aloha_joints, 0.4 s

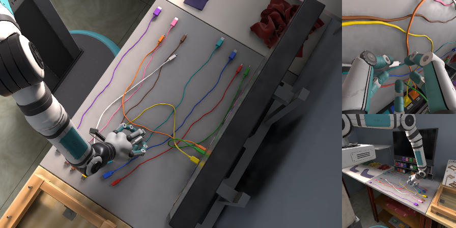R joints 33 82 79 -122 -45 62, 552 -143 41, 22 57 -79, 78 38 50, 44, tips 0 -30 146, 28 -9 146, 18 24 146, -17 24 147, -28 -9 146. Torso joints 915. Base. Camera 748 -245 1274, -11 19 -98, 85 53 1
[0.583, 1.434, 1.384, -2.128, -0.785, 1.082, 0.28, 0.000, -0.030, 0.146, 0.028, -0.009, 0.146, 0.018, 0.024, 0.146, -0.017, 0.024, 0.147, -0.028, -0.009, 0.146, 0.915, 0.000, 0.000, 0.000]

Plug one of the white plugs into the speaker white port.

[0.567, 1.466, 1.358, -2.098, -0.773, 1.084, 0.23, 0.000, -0.025, 0.146, 0.024, -0.008, 0.146, 0.015, 0.020, 0.146, -0.014, 0.020, 0.147, -0.024, -0.008, 0.146, 0.915, 0.000, 0.000, 0.000]
